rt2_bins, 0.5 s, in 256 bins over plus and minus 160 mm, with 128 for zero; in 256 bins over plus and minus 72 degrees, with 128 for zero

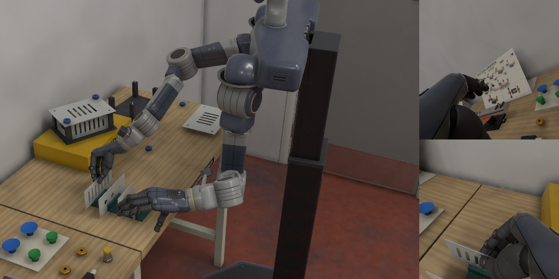R 513 243 946, 5 55 -84, 100 -9 0, 0, tips 15 40 124, 21 52 125, 4 52 125, -13 51 122, -28 50 109. L 262 519 1076, 61 21 -77, -72 -26 -64, 96, tips 15 12 123, 21 -106 124, 4 -106 125, -13 -107 122, -28 -104 102. Base. Camera -155 1536 2009, 20 -82 -54, -97 -25 4

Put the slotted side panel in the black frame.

0 128 128 163 128 128 128 255 128 128 128 128 128 128 128 128 128 128 128 128 128 128 128 128 128 128 128 128 128 0 128 128 128 128 128 128 128 128 128 128 128 128 128 128 128 128 128 128
